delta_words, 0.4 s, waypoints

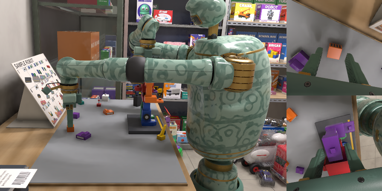R 20 194 1101, -1 100 0, 100 1 9, 42. L -272 365 948, 0 100 0, -26 0 96, 48. Base. Camera 416, 1 25 97, 100 -5 0

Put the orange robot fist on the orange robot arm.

R left 20 up 41 tipaway 0 L down 19 tipaway 0 B500500500
